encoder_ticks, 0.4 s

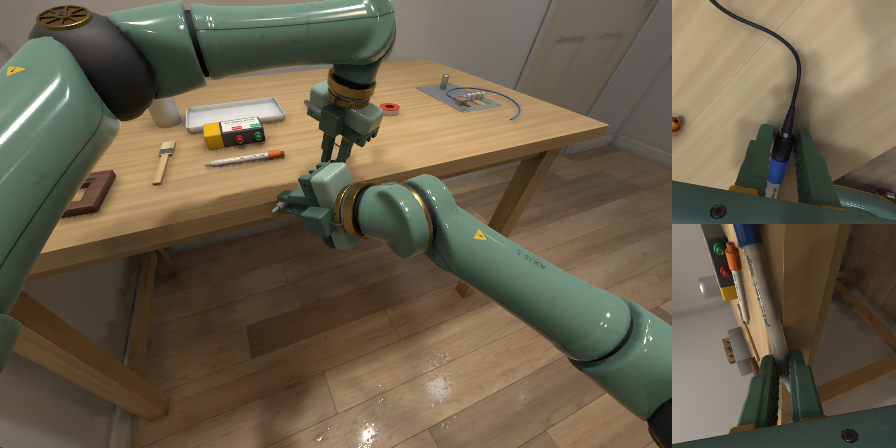R joints 97 -1 -74 89 -127 41 -97, 563 260 8, 14 93 -34, -2 -34 -94, 11. L joints 137 31 -103 76 136 -122 77, 694 250 19, 6 25 -97, -12 -96 -26, 21. Torso joints 46. Camera 297 38 273, 65 34 -68, 46 -89 0
3150,2040,1205,3066,600,2513,944,11,3602,2398,879,2913,3591,657,2927,21,46

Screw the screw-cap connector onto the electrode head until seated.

3150,2039,1205,3064,599,2514,946,0,3561,2459,956,2882,3633,713,2832,8,45
